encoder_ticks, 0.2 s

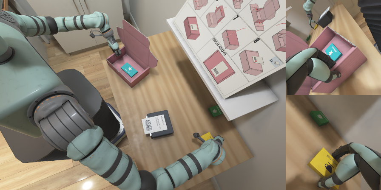R joints 4 57 10 73 70 -56 18, 435 -630 756, 0 0 -100, 94 -35 0, 67, tips 13 -1 105, 18 78 105, 3 80 105. L joints 38 40 -36 103 101 -86 -20, 431 108 799, 0 0 -100, 1 100 0, 4, tips 12 -31 104, 17 -48 105, 2 -48 105. Torso joints 228. Base. Camera 147 -422 1506, 27 27 -92, 72 -70 1
2098,2692,2160,2877,2839,1414,2249,67,13,-1,105,18,78,105,3,80,105,2477,2506,1638,3214,3192,1070,1819,4,12,-31,104,17,-48,105,2,-48,105,228,0,0,2048

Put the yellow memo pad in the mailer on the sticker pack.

2098,2689,2158,2873,2834,1420,2246,58,13,4,105,18,72,105,3,75,105,2477,2507,1638,3215,3192,1069,1819,0,14,-59,91,16,-28,95,3,-39,100,228,0,0,2048
